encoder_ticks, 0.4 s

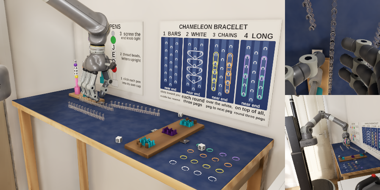R joints -49 57 -59 107 48 68 126, 588 69 56, 1 9 -100, -99 13 0, 25, tips 0 -25 176, 30 23 178, 0 23 178, -30 23 178. Torso joints 762. Base. Camera -156 -706 336, 78 57 -26, 59 -81 0
1492,2700,1375,3264,2591,2825,3483,25,0,-25,176,30,23,178,0,23,178,-30,23,178,762,0,0,2048

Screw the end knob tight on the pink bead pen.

1512,2714,1388,3242,2574,2848,3485,26,0,-25,176,30,23,178,0,24,178,-30,23,177,762,0,0,2048
